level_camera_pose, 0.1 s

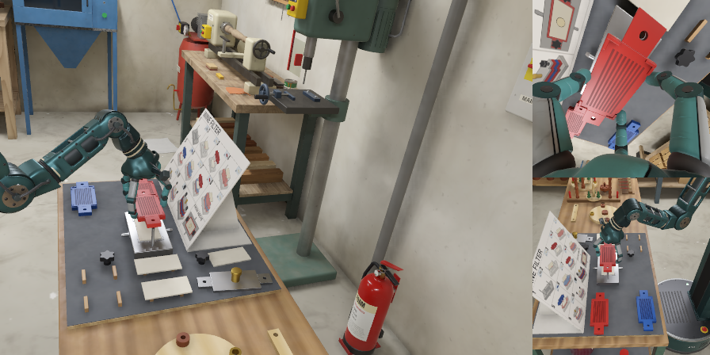R -247 639 1034, 4 100 -2, -92 2 -39, 86, tips 0 -57 152, 42 24 152, -42 24 152. Base. Camera 757, 6 44 89, 99 -14 0
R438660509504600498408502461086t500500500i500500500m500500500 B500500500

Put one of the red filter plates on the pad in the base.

R438662509504600498408503462071t500516499i495488499m504488499
